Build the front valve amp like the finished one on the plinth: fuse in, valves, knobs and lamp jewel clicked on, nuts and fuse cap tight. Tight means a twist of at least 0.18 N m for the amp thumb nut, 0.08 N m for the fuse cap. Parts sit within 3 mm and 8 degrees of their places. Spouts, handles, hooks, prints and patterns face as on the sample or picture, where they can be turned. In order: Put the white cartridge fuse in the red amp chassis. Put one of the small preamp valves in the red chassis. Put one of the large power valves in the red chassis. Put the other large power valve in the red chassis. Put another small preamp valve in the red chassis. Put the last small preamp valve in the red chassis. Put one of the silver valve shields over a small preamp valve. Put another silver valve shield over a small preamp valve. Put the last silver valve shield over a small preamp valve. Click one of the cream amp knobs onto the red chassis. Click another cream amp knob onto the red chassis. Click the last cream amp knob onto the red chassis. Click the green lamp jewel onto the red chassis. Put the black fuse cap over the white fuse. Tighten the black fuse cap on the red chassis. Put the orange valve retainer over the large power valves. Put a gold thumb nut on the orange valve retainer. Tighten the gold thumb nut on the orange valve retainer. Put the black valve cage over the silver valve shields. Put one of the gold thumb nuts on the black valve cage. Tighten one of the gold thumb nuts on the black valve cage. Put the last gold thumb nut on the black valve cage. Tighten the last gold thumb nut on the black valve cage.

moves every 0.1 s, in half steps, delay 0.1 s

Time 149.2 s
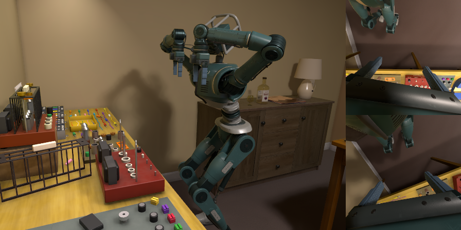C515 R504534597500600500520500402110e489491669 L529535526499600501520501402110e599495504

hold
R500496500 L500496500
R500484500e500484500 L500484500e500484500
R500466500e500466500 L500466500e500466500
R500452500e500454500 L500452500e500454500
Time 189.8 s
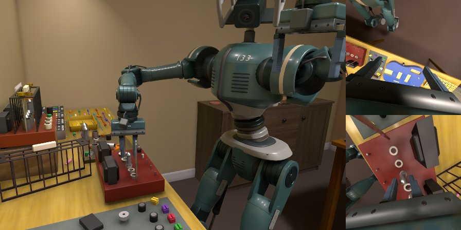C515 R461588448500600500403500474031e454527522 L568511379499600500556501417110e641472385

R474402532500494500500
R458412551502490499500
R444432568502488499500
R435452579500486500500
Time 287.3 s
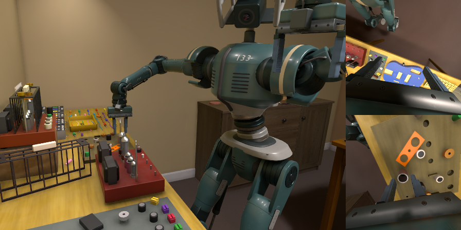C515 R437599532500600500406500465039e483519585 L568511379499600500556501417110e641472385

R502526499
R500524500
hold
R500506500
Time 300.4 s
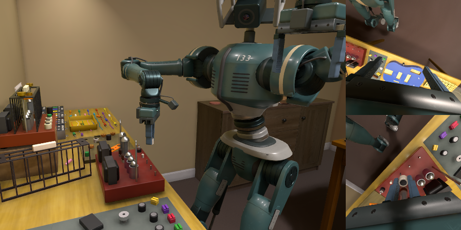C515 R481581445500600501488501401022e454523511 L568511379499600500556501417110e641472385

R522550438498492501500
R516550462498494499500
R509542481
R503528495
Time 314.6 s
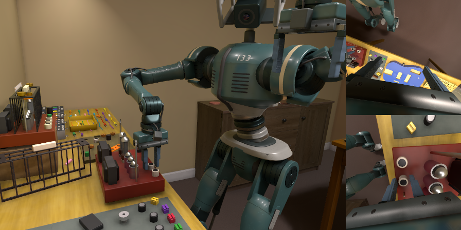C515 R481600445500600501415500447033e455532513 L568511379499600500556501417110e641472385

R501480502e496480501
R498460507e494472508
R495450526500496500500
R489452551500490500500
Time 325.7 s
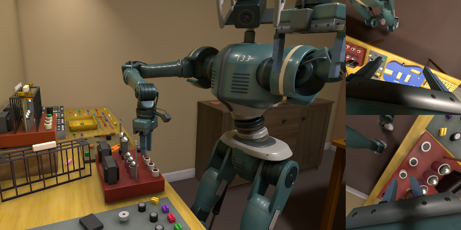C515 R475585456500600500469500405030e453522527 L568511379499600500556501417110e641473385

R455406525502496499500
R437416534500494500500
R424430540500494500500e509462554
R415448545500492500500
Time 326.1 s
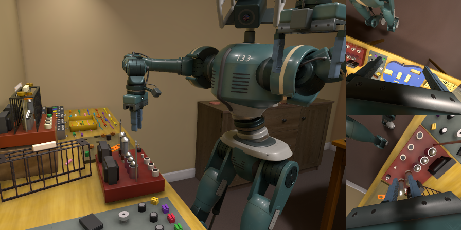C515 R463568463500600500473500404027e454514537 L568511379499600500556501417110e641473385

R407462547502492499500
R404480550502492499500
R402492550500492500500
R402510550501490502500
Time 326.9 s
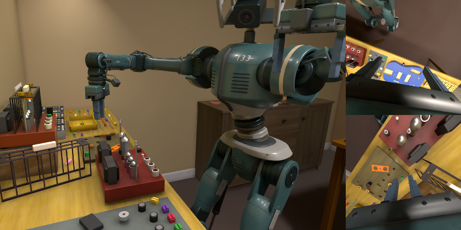C515 R423570483501600500485500401027e457516549 L568511379499600500556501417110e641473385

R433580535501494502500
R445592528501494502500
R460598520e496526485
R476594511
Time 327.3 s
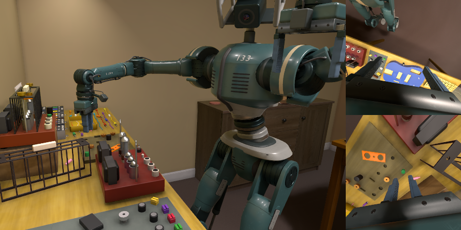C515 R412588490501600501488501401027e457522547 L568511379499600500556501417110e641473385

R488584503
R496568501498498501500
R500550500
R500528500
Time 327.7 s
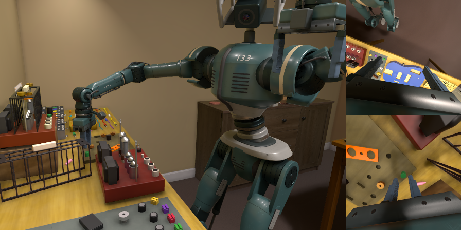C515 R410603491500600500489500401027e457527545 L568511379499600500556501417110e641473385

R499512498
R499504498
hold
hold
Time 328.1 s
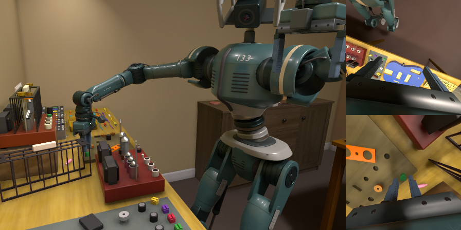C515 R410604490500600500489500401027e457528544 L568511379499600500556501417110e641473385

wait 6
R498512501
R499522502
R501528502
R500524500
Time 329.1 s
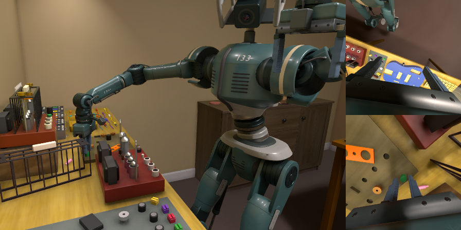C515 R410608491500600500489500401027e457530543 L568511379499600500556501417110e641473385

R500514500
R500506500
hold
R500500500500500500473
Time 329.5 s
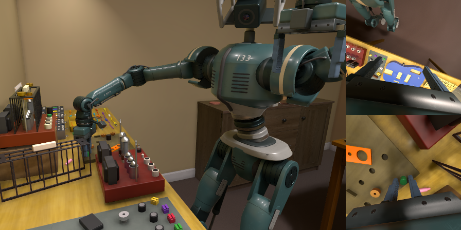C515 R410610491500600500489500401027e457531543 L568511379499600500556501417110e641473385

hold
hold
hold
hold
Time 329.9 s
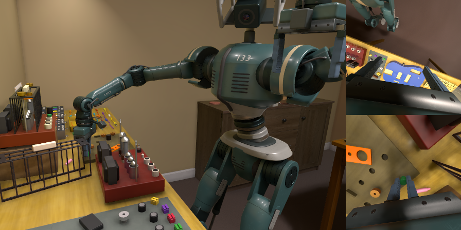C515 R410610491500600500489500401017e457531543 L568511379499600500556501417110e641473385

hold
R500488500
R500468500
R500442500
R504416499
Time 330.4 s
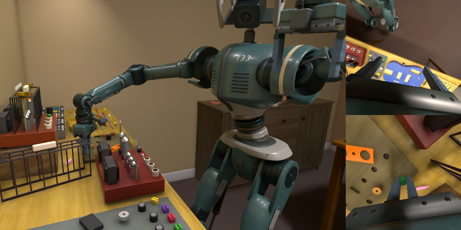C515 R410604491500600500489500401017e457528544 L568511379499600500556501417110e641473385

R512400497
R521394492
R532398489502500499500
R546402485
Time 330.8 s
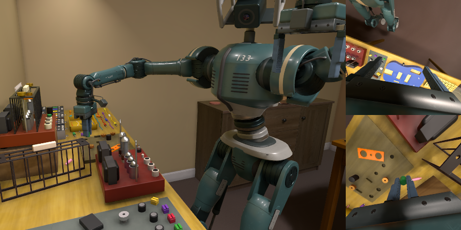C515 R414582489500600500489500401017e457520549 L568511379499600500556501417110e641473385

R559412481
R568420477
R579432471e504470507
R587446469
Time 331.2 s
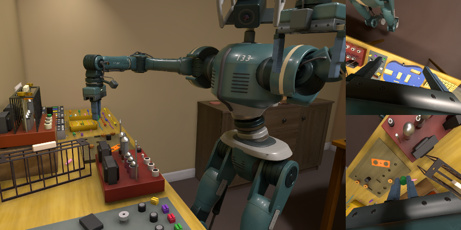C515 R428565484500600500489500401017e458514552 L568511379499600500556501417110e641473385

R597462467
R598478464
R600496464
R600514464
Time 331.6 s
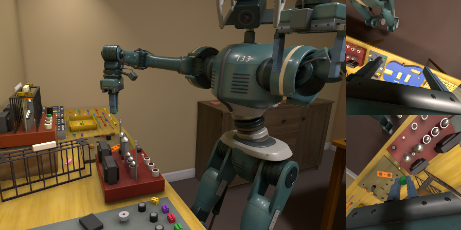C515 R448560477500600501489501401017e458512550 L568511379499600500556501417110e641473385

R594536465
R585556470
R570576476
R553590481
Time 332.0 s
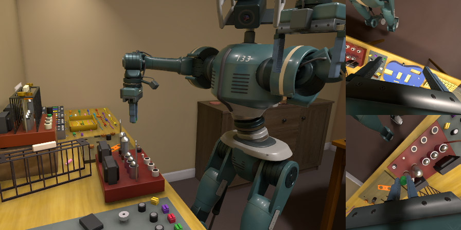C515 R466571471500600501489501401017e456516544 L568511379499600500556501417110e641473385

R534592486e495532481
R519586493
R510574497
R504558499
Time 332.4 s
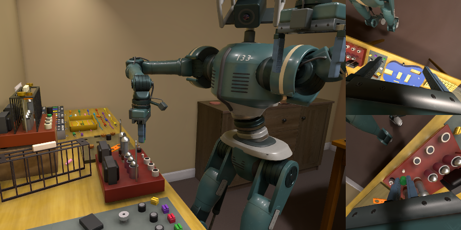C515 R471589469500600501489501401017e455523540 L568511379499600500556501417110e641472385

R499536498
R500518500
R500506500
R498502501
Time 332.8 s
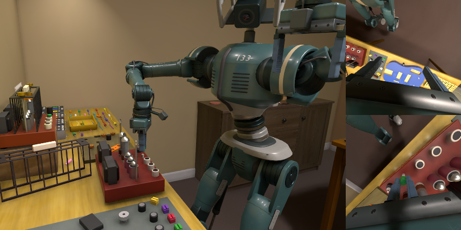C515 R472594469500600501489501401017e455525540 L568511379499600500556501417110e641472385

hold
R500500500
hold
hold
R500500500
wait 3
R500510500
R500520500
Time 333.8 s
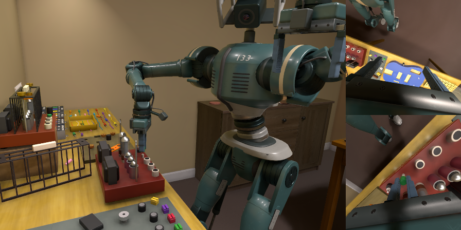C515 R471594469500600501489501401017e455526540 L568511379499600500556501417110e641472385

R500522500
R500522500
R500522500
R500520500
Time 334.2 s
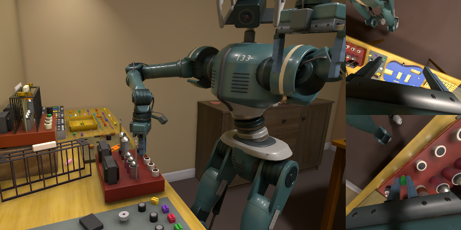C515 R471599469500600501489501401017e455528539 L568511379499600500556501417110e641472385

R502520499
R500522500
R500522500
hold
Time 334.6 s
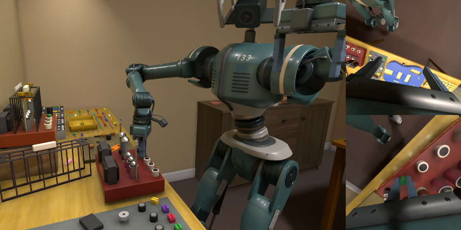C515 R471601469500600501489500401017e455528539 L568511380499600500556501417110e641472385

hold
R500510500
R500500500
R500498500
hold
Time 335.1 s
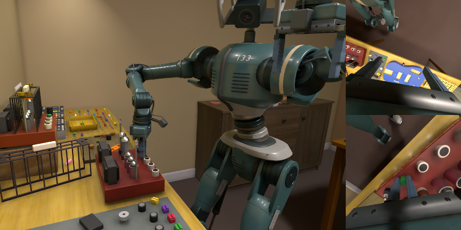C515 R471601469500600501489501401017e455529539 L568511379499600500556501417110e641473385

hold
hold
R500498500500500500510
hold
R500498500
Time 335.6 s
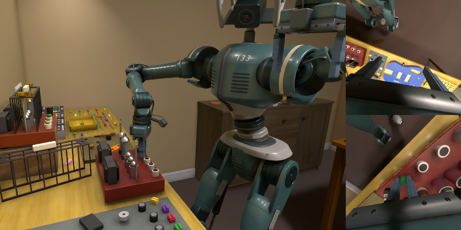C515 R471600469500600500489500401026e455528539 L568511379499600500556501417110e641472385

hold
R500496500
R500480500
R499460504500500500507
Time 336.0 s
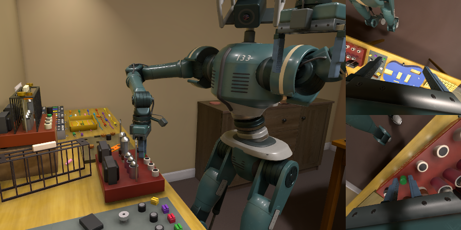C515 R471599469500600500489500401027e455528539 L568511379499600500556501417110e641472385

R495446518
R487442537
R479450564
R469462583
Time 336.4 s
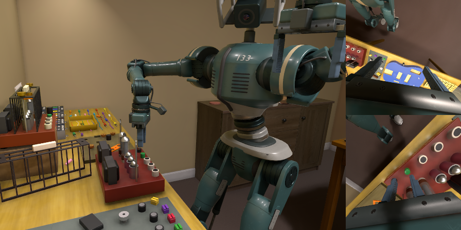C515 R469587476500600500489500401034e458522549 L568511379499600500556501417110e641472385

R462478594502498499500
R456488595
R452498595
R447504594
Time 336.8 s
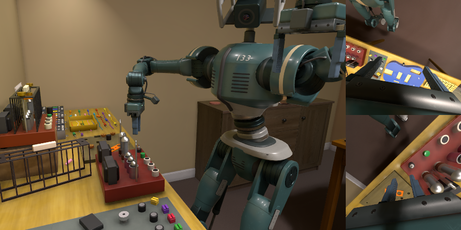C515 R460584496501600500490500401034e468520569 L568511379499600500556501417110e641472385

R442510591500498500500
R439512588
R435516585
R433520581
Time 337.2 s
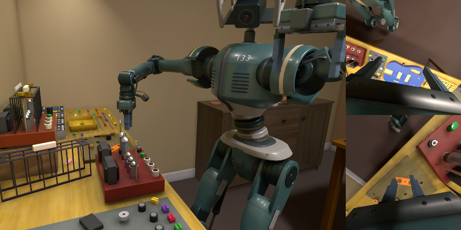C515 R448586514501600500491500400034e478519581 L568511379499600500556501417110e641472385

R430522578501498502500
R430524576
R427530572
R427532566
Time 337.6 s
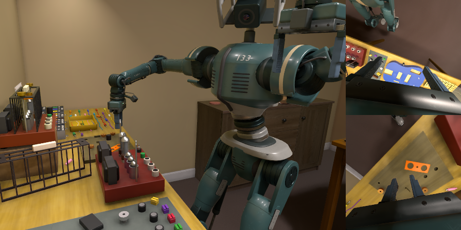C515 R433592531500600500492500400034e481519584 L568511379499600500556501417110e641472385

R435536556
R446536544500498500500
R463536529
R480532516
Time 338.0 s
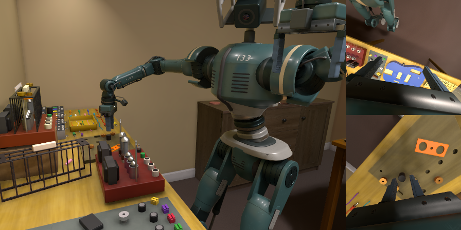C515 R421599540501600500493500400034e478520581 L568511379499600500556501417110e641472385

R491522507
R498512501
hold
R500502500
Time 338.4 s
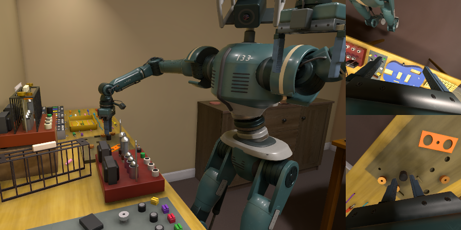C515 R420602541500600500493500400034e478521580 L568511379499600500556501417110e641472385

hold
R500500500
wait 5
R500512500500502500500
R500522500500506500500
R500526500
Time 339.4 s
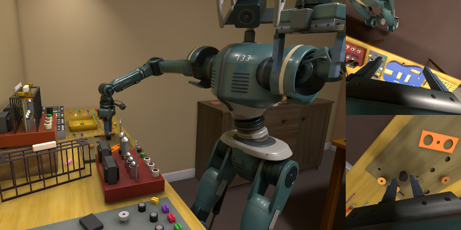C515 R420604541500600500491500400034e477522580 L568511379499600500556501417110e641472385

R500522500
R500514500
hold
hold
